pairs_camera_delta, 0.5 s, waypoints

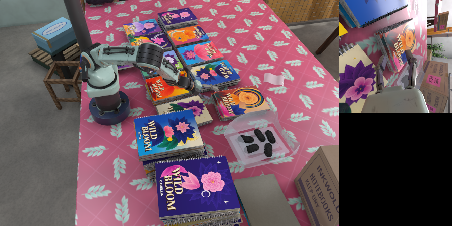R 174 -82 1080, 81 24 54, 56 -62 -55, 46. Camera 847, -2 -65 -76

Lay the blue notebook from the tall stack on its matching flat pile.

position x=-1 y=-16 z=-65
